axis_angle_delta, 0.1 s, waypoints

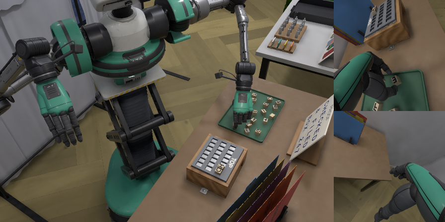R 352 -301 366, 1 0 -100, 100 0 1, 96, tips 15 -12 123, 21 106 124, 4 106 125, -13 107 122, -28 104 102. L 346 311 41, 1 0 -100, -78 62 0, 17, tips 15 -24 124, 15 -69 126, 6 -43 74, -10 -40 66, -21 -39 59. Base. Camera 983 -316 954, -64 31 -70, 48 88 -5

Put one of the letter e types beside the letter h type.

right position: 0.0 0.1 0.0; rotation: 0.26 0.82 0.51 0.4; thumb: 0.0 0.0 0.0; index: 0.0 0.0 0.0; middle: 0.0 0.0 0.0; ring: 0.0 0.0 0.0
left position: 0.0 0.0 -1.2; gripper: 0.7; thumb: 0.0 -0.9 0.0; index: 0.0 0.6 0.0; middle: 0.0 0.0 -0.1; ring: 0.0 0.0 0.0; little: -0.1 0.0 0.0
base: 0.0 0.0 0.0
